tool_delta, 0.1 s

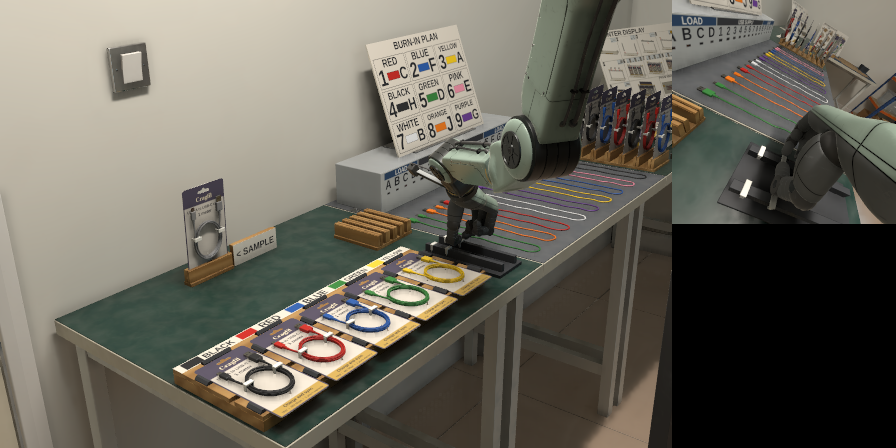R 255 675 1574, -12 99 10, 72 2 70, 5, tips 22 38 129, 25 70 131, 8 53 89, -13 48 79. Base. Camera 679, -1 37 93, 100 4 0

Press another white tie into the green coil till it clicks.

R500500501500500500501t500498500i500495500m500500499r500500500 B500500500
